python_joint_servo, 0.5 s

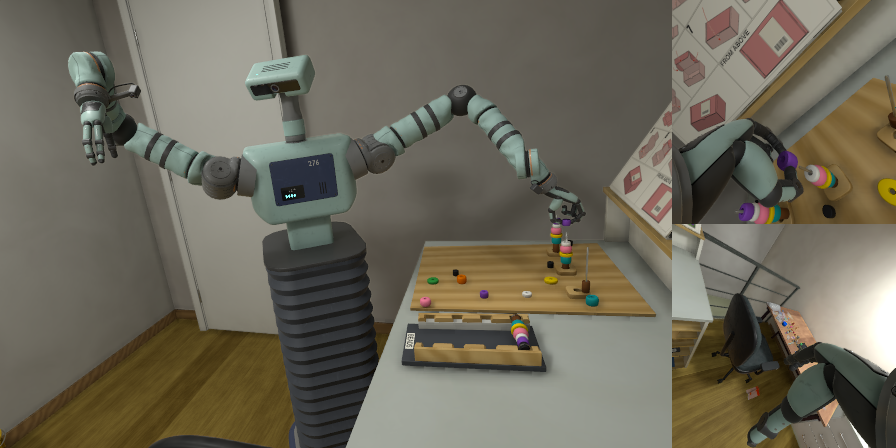R joints 39 127 -9 101 149 -92 42, 340 -423 513, 0 0 -100, 100 0 0, 81, tips 13 -10 103, 18 89 104, 3 90 105. L joints -22 120 -21 96 81 -44 108, 308 677 154, 0 0 -100, -34 -94 0, 9, tips 15 -23 91, 16 -53 92, 5 -37 53. Torso joints 399. Base. Camera 1279 -111 565, -95 15 -29, 19 97 -13
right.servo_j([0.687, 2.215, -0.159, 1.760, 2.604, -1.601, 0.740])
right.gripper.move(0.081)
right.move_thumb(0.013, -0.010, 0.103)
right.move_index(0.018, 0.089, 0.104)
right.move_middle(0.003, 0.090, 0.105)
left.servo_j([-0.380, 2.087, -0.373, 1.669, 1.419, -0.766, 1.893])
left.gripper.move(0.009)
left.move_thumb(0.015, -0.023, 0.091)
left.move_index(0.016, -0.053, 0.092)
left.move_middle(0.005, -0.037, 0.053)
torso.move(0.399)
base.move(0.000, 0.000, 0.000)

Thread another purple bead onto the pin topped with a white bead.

right.servo_j([0.686, 2.215, -0.157, 1.761, 2.603, -1.600, 0.741])
left.servo_j([-0.379, 2.086, -0.373, 1.667, 1.421, -0.765, 1.888])
left.gripper.move(0.000)
left.move_thumb(0.015, -0.029, 0.089)
left.move_index(0.016, -0.047, 0.090)
